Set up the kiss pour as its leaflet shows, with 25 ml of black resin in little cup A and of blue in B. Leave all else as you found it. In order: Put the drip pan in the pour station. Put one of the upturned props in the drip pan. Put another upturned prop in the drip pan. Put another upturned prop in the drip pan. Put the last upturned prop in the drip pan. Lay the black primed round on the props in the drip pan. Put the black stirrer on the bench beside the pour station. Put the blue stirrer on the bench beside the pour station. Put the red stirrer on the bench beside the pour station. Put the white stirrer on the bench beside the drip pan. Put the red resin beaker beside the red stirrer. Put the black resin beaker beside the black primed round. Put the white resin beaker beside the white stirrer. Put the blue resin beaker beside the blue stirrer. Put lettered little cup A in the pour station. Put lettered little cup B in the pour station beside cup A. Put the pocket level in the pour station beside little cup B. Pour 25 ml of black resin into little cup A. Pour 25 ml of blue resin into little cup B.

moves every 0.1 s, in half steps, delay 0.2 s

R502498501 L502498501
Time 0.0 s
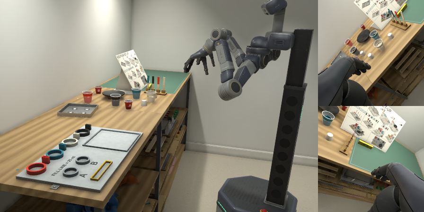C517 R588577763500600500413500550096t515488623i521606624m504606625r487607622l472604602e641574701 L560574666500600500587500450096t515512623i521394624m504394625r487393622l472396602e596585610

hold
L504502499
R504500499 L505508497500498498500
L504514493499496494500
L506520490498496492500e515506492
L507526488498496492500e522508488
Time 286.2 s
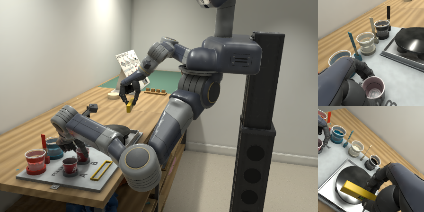C517 R476588551501600495401502515012t515529624i524555626m506557625r490543556l478542551e517537628 L437622499533590529565500424036t514480624i523429625m506429625r490457556l478458551e495590415

Lt500503500i500496500m500497500
Lt500504500i500496500m500496500
Lt501511500i500487500m500487500r500500503l500502504
Lt501518500i500480500m500480500r500501504l500501503
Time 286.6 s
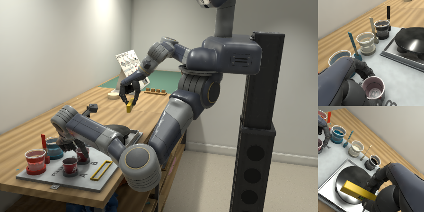C517 R476588551501600495401502515012t515529625i524555626m506557625r490543556l478542551e517537628 L437622499533590529565500424041t514483624i524427625m506427625r490457556l478458551e495590415

Lt501516500i500481500m500481500r500502507l501502506
Lr500501504
Lr500499504l500500503
Lr500500502l500500502
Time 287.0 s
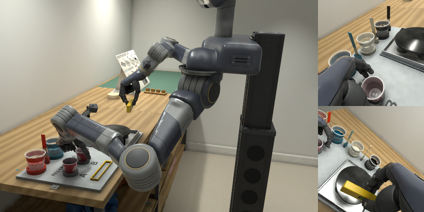C517 R476588551501600495401502515012t515529625i524555626m506557625r490543556l478542551e517537628 L437622499533590529565500424075t515499625i524408626m506409625r490458560l478460555e495590415

Lr500500502
hold
Lr500501501l501500501
Lr500501501
hold
Lr500500501
L502494500r500500501
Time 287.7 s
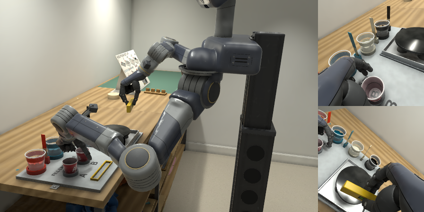C517 R476588551501600495401502515012t515529625i524555626m506557625r490543556l478542551e517537628 L437622499533590529566500424083t515503624i524404626m506404625r490460565l479461559e495590415

L502468500
R501500498 L503440495499498502500
R496508476 L509428471492490508500e505460470
R490518451500502500500 L515428445486484512500e522452455
R484524428 L518438423483484513500
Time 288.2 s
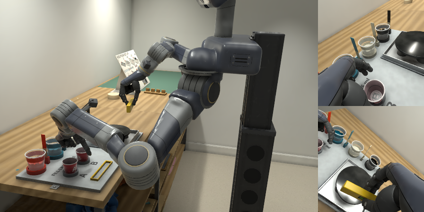C517 R475588551501600495401502515012t515529625i524555626m506557625r490543556l478542551e514537626 L437613498531591528567500425083t515502624i524404626m506404625r490460566l479461559e495585411

R478526413500504502500e421500415 L519450413483484513500
R476526405e424504403 L520460408484486512500
R476524405498504500500e436510399 L522466408486486512500
R477524407498506500500e446514400 L522470408486486510500
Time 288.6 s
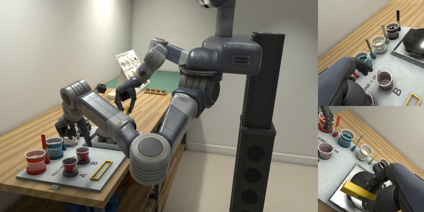C517 R471594534501600495401501517012t515529625i524555626m506557625r490543556l478542551e498538608 L440601480518596520576499435083t515502624i524404626m506404625r490460566l479461559e506577401

R477524409e456518400 L522474408486486510500
R477526409500504502500e465520400 L522478408486488510500
R477526409500506502500e473518402 L522480406486488510500
R477530409498506500500e482524403 L522484406488490509500
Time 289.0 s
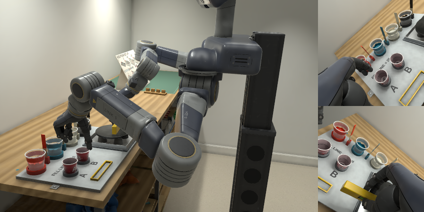C517 R466599516501600495402502520012t515529625i524555626m506557625r490543556l478542551e489540591 L444596462510599512582499442083t515502624i524404626m506404625r490460566l479461559e517574396

R478534411498506500500e489528408 L520486408488490509500
R479544417499506502500e496530410 L517492419491492506500
R482552426499506502500 L514494439493494504500e532510502
R487556450 L509496469e512516505
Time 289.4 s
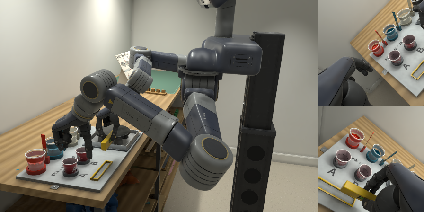C517 R459607493500600495403501525012t515529625i524555626m506557625r490543556l478542551e485547564 L448592438501600502587500450083t515503624i524404626m506404625r490460566l479461559e534574394

R493550473498502500500 L504498491e500506502
R500530492498502500500
R502508500
L503498503
